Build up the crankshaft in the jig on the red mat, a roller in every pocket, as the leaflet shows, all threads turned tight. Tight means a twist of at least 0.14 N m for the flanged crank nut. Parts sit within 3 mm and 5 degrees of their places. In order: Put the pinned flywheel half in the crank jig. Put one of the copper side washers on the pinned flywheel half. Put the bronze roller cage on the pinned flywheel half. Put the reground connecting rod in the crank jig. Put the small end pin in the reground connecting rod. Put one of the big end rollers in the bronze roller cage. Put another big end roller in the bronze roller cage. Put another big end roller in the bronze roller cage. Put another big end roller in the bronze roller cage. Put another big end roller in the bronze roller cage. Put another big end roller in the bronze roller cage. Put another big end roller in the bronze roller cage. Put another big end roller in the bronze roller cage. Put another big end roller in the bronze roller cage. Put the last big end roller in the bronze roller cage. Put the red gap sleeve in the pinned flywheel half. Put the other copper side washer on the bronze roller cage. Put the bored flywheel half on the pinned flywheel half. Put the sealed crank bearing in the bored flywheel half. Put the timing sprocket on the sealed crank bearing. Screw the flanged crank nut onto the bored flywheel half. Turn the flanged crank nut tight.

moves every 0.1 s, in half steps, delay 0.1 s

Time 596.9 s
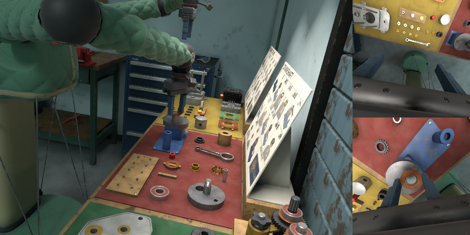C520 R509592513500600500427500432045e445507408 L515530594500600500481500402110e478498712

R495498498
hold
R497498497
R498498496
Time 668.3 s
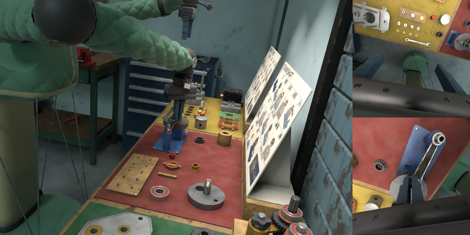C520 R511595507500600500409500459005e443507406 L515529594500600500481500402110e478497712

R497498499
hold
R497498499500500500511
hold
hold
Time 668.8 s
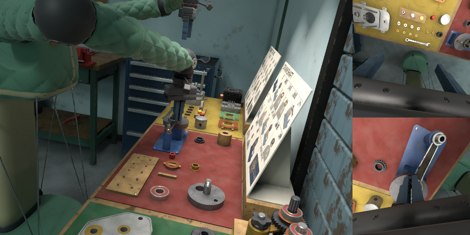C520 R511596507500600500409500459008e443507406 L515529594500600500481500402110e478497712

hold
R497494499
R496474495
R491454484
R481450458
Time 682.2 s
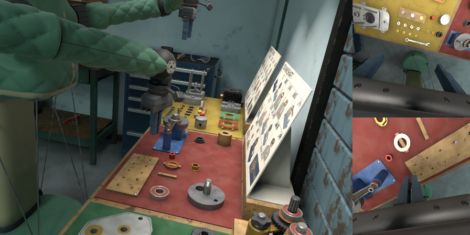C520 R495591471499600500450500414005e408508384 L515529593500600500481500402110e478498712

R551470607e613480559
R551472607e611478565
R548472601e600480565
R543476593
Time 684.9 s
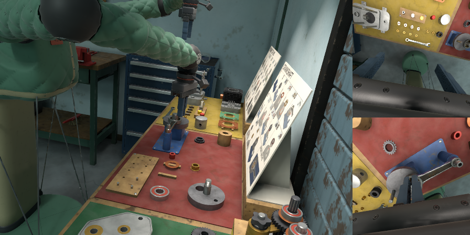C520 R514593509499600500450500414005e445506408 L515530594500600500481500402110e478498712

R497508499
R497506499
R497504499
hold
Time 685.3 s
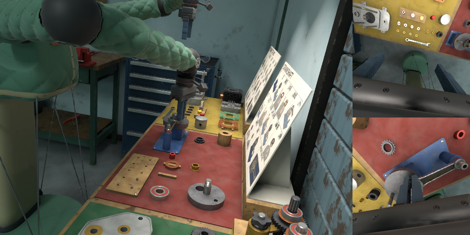C520 R514596509499600500450500414005e445508408 L515529594500600500481500402110e478497712

hold
hold
R497496499500500500511
hold
hold
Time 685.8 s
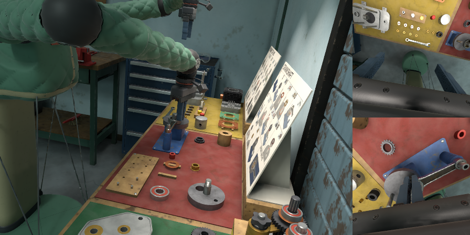C520 R514596509499600500450500414008e445508408 L515530594500600500481500402110e478498712

hold
R498486496
R498460494e498484501
R491442484e485472491
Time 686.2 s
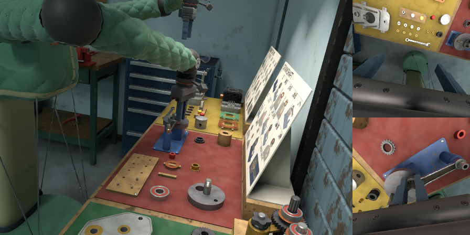C520 R514594509499600500450500414016e445506408 L515530594500600500481500402110e478498712

R480438463
R470452437
R461478410
R454504394e418516438
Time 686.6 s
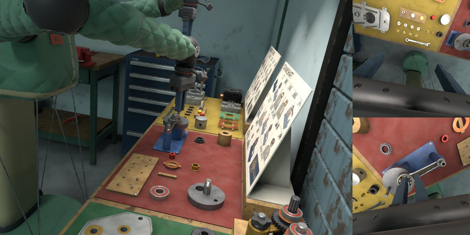C520 R511584502500600500450500414016e437502402 L515530594500600500481500402110e478497712

R451524386500500500500e411524437
R451532386e412530443
R450538384e409532447
R452536388e412532454
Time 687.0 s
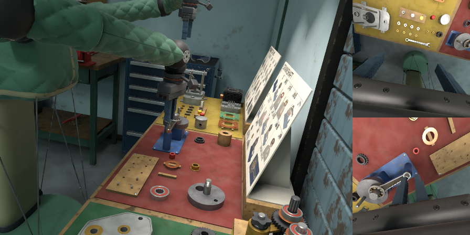C520 R501589476500600500450500413016e412507386 L515529593500600500481500402110e478498712

R452536388e409532457
R449538387e406534461
R450538389e412530469
R454540394e421526476
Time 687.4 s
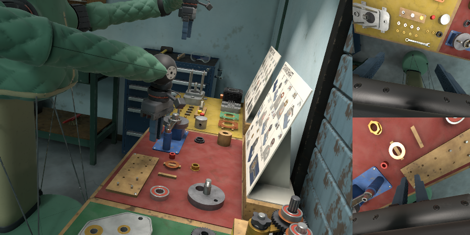C520 R491597453500600500450500413016e390514377 L515529593500600500481500402110e478497712

R461544410e437526483
R467546425e449524486
R477546449e479518496
R485544469
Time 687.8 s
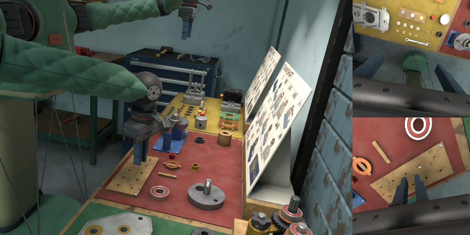C520 R485606436500600501450500413016e379518374 L515529593500600500481500402110e478497712

R494534490
R497520499499500498500
hold
R497500503
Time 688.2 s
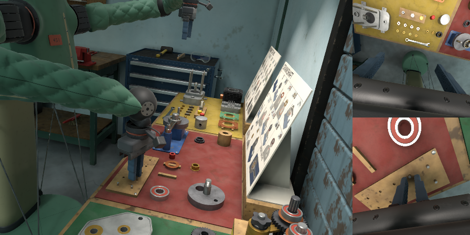C520 R483614431500600500450500413016e377520373 L515529593500600500481500402110e478498712

hold
hold
hold
hold
R502496506
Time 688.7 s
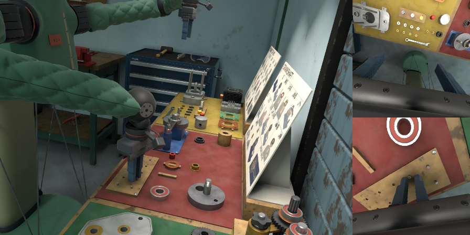C520 R483614431500600500450500414016e377520373 L515529593500600500481500402110e478498712

hold
hold
hold
R497496503500500500484
hold
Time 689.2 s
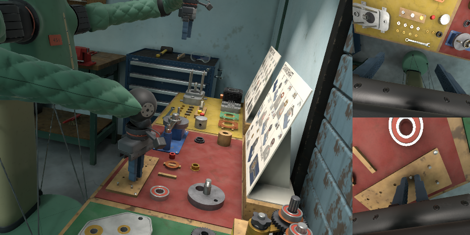C520 R483614432500600500450500414016e377520373 L515529593500600500481500402110e478498712

R499496503
hold
R500492504
R500472506
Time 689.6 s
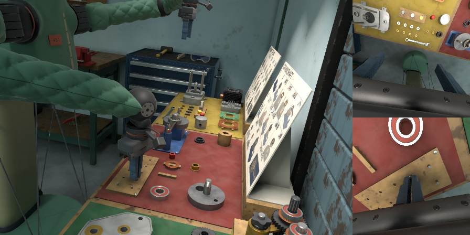C520 R483614432500600500450500414005e378520373 L515529593500600500481500402110e478498712

R502448514
R506434536
R514432559e550474512
R522438584e574470517
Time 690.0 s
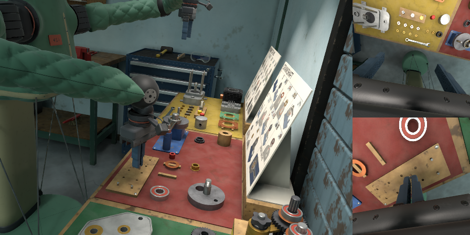C520 R485603439501600500450500413005e380517374 L515529593500600500481500402110e478498712

R527450601e589472522
R529462611e604474531
R528466616e605476535
R527466619e611474543
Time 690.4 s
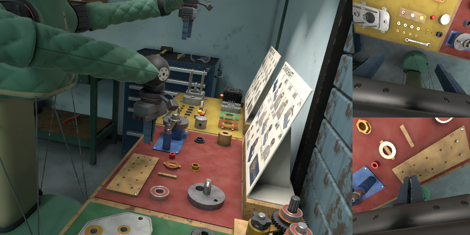C520 R491594461500600500450500413005e398511379 L515530593500600500481500402110e478498712

R528468616
R529468618
R529470618
R528470616e609476565
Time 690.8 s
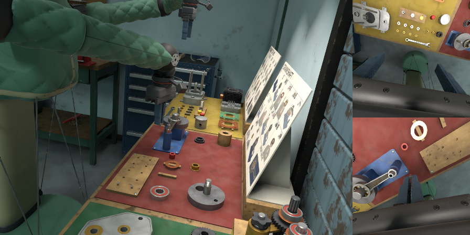C520 R496589481500600500450500414005e413507386 L515529593500600500481500402110e478498712

R527472612
R524476600
R519482589
R518486575e568494554
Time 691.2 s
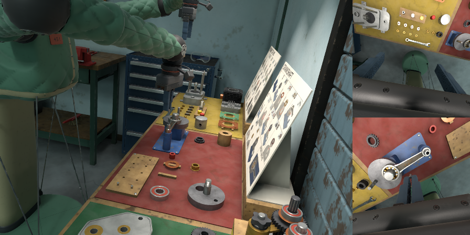C520 R502584506500600500450500413005e436502401 L515530594500600500481500402110e478497712

R514494555e553496545
R509502537
R504508524
hold
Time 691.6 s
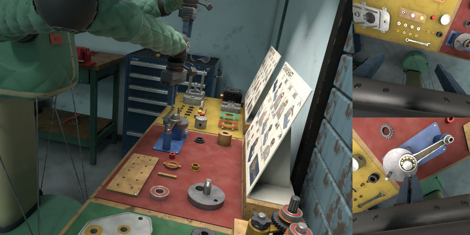C520 R504584515500600500450500414005e444501408 L515530594500600500481500402110e478497712

hold
hold
hold
hold
hold
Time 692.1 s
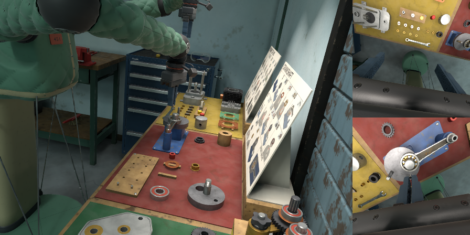C520 R505585516500600500450500413005e444501408 L515529594500600500481500402110e478497712

R497498497
R496498495
hold
R497498497
hold
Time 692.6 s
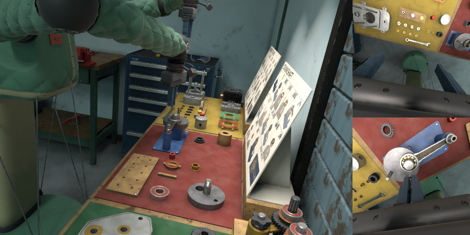C520 R504585515500600500450500414005e444501408 L515529594500600500481500402110e478497712

hold
R498518501
R496536502
R498542501
R499534498
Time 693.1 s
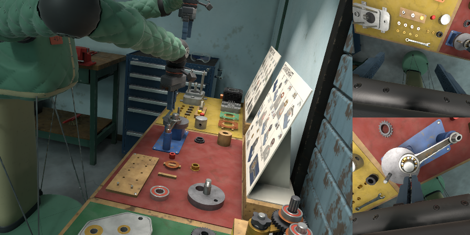C520 R504591516500600500450500413005e445504408 L515530594500600500481500402110e478497712

R498522496
R497512497
R497508499
R497508499
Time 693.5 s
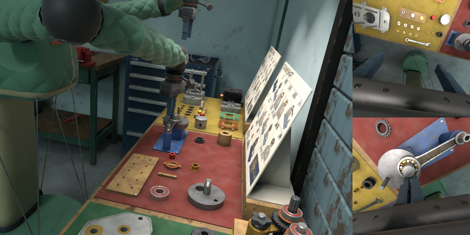C520 R504595515500600500450500414005e445506408 L515529594500600500481500402110e478497712

R497504499
hold
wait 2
R497496499500500500511
hold
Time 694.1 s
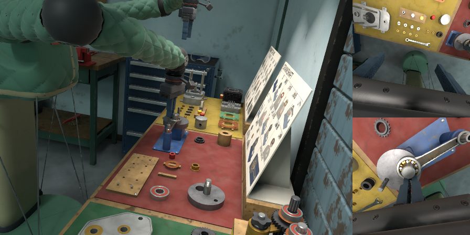C520 R504596515500600500450500414005e445507408 L515530594500600500481500402110e478497712

hold
hold
R497484497e505494507
R496458495e496478500
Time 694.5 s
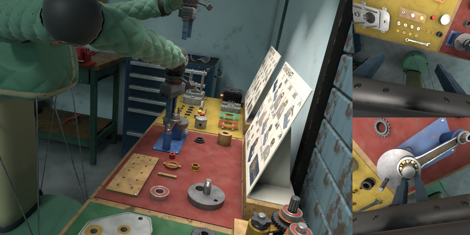C520 R504596515500600500450500414016e445506408 L515530594500600500481500402110e478497712

R492440480
R483438459500496500500
R474456433500494500500
R467480405500492500500
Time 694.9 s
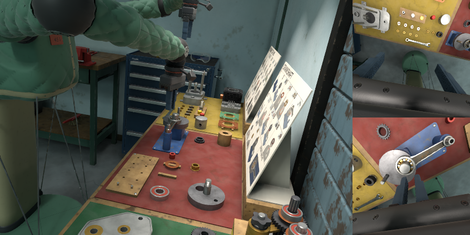C520 R503585510500600500451500413016e437501402 L515529594500600500481500402110e478498712

R462506388500490500500e416518437
R460524382500490500500e409524438
R459532385500490500500e410528444
R459536385498488501500e406536446
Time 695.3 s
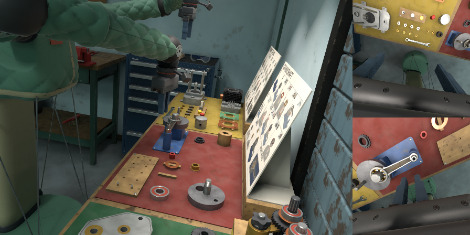C520 R496587487501600500457501410016e417506388 L515529593500600500481500402110e478498712

R459534385498486501500e404532451
R460536387498486501500e407530458
R458536383500488500500e402530462
R460534387500488500500e410530470
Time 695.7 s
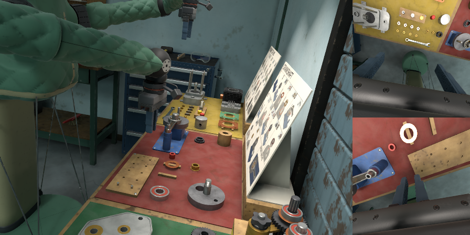C520 R488595463500600500466500406016e394512378 L515529593500600500481500402110e478498712

R459534385498488501500e415528477
R462534386498488501500e419526482
R463534394498490501500e424524484
R467534403500492500500
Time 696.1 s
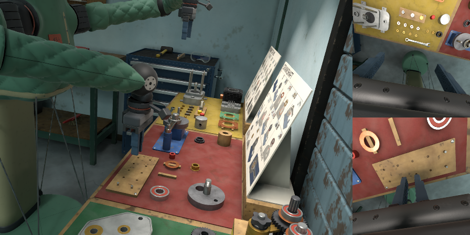C520 R480603439500600500474500403016e373518373 L515529593500600500481500402110e478498712

R472532423500494500500
R477536440498494501500
R485530463
R493528483
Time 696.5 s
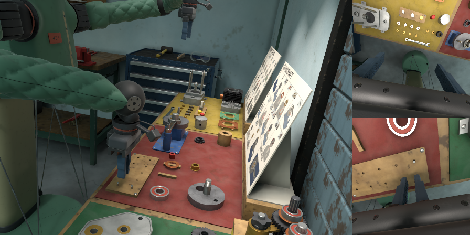C520 R475610423500600500479500402016e364521371 L515529593500600500481500402110e478497712

R497520497
R499508503
hold
hold
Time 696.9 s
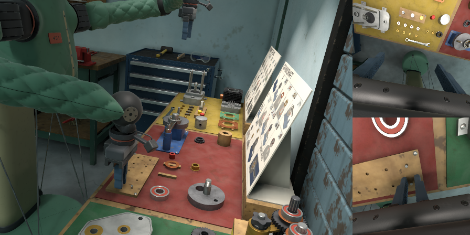C520 R474615422499600500479500402016e364522371 L515529593500600500481500402110e478497712

hold
hold
R500496504
R500494506
hold
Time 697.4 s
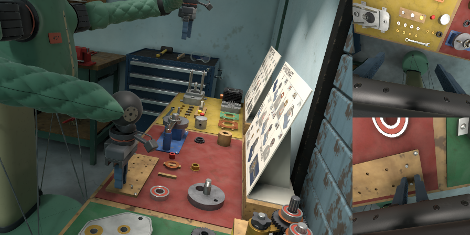C520 R475614422500600500479500402016e365522371 L515529593500600500481500402110e478497712

hold
hold
R499496503500500500484
hold
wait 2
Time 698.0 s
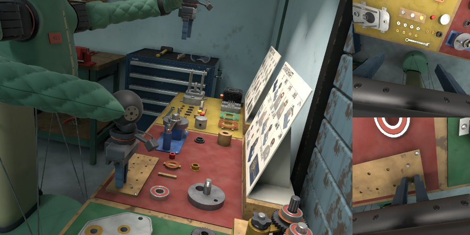C520 R475614423499600500479500402008e365522371 L515529593500600500481500402110e478497712

hold
hold
R499486503
R500460504
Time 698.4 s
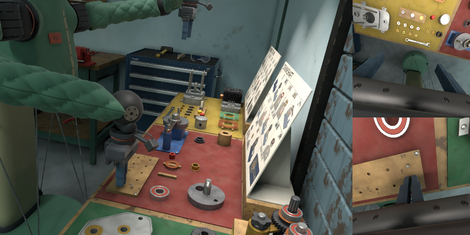C520 R475614422499600500479499402004e365522371 L515529593500600500481500402110e478497712

R504436516
R511422532500496500500
R523422555500494500500
R534432577500492500500e575472510
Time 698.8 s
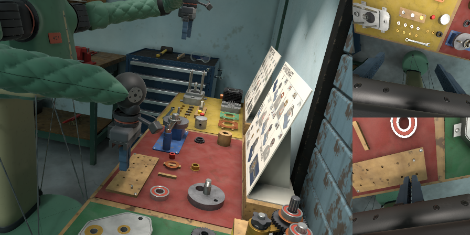C520 R477599428500600500481500402004e367519372 L515529593500600500481500402110e478497712

R541450594500490500500e597470516
R548462606500490500500e610470520
R551470613500490500500e618474525
R550476616500488500500e627476534
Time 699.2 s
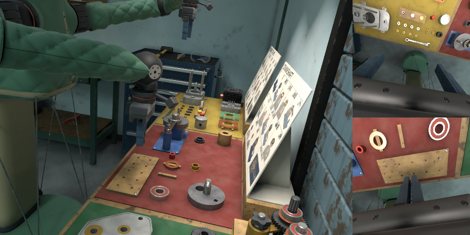C520 R487591449499600499488499401004e387513376 L515529593500600500481500402110e478497712

R549480614502488499500e619480537
R549478614502488499500e623480547
R549478614500488500500e620480550
R548478612499488498500e619484559
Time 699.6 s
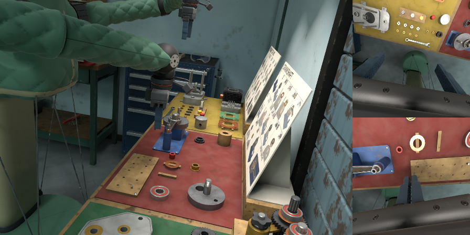C520 R497588473499600500497500400004e410508384 L515529593500600500481500402110e478497712

R548478612499488498500e615484563
R548478612502488499500e613486570
R546482606502490499500
R544484596502492499500
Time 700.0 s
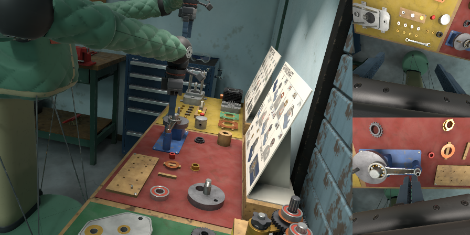C520 R508584496500600500505500400004e432504397 L515529593500600500481500402110e478497712

R537490584500492500500
R529494566500494500500
R521500550e551502544
R513506531501498497500
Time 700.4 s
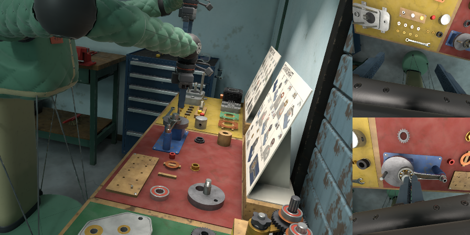C520 R514583511499600499509500400004e445503408 L515530594500600500481500402110e478497712

R505508517
R500504504
hold
R497498499
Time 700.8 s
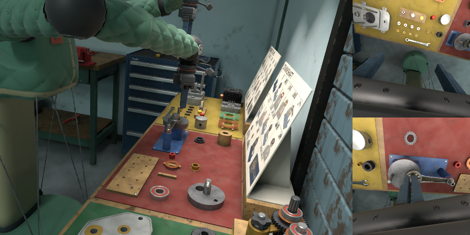C520 R515585513500600500510500400004e446504410 L515529594500600500481500402110e478497712

hold
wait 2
R496498495
hold
hold
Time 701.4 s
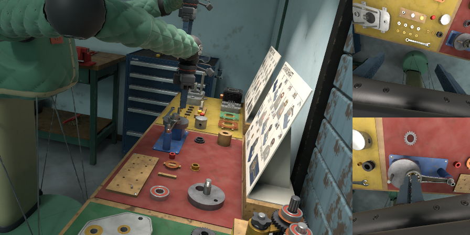C520 R515585513500600500510500400004e446504410 L515530594500600500481500402110e478497712

hold
hold
R499500498
R501502497
R504504498
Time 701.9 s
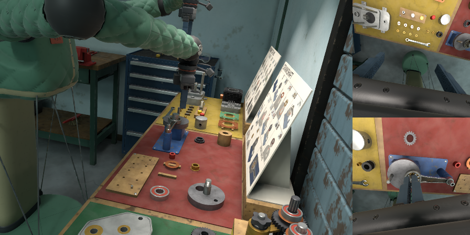C520 R515585513500600500510500400004e446504410 L515530594500600500481500402110e478497712

R502506499
R497508499
R495510498
R497508499
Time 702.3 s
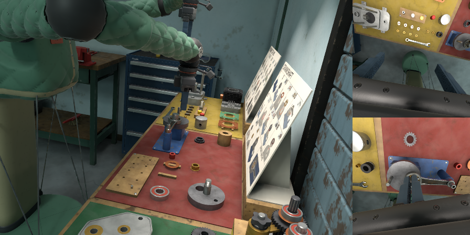C520 R516587513500600500510500400004e447505410 L515530594500600500481500402110e478497712

R497508499
R497508499
R497508499
R497508499
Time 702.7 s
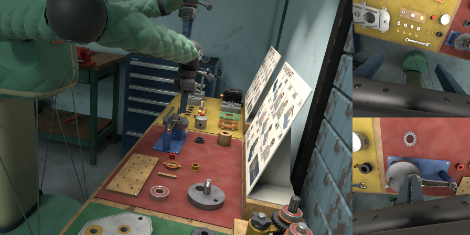C520 R516590513500600500510500400004e447507410 L515530594500600500481500402110e478497712

R497508499
R497508497
R497508497
R495508498
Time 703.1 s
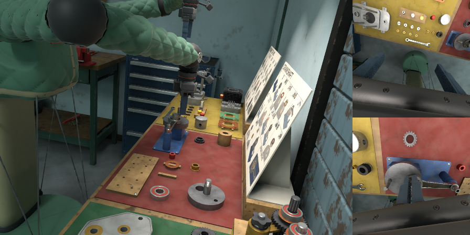C520 R516591513500600500510500400004e447507410 L515530594500600500481500402110e478497712

R496508500
R497508499
R497508499
R497508499
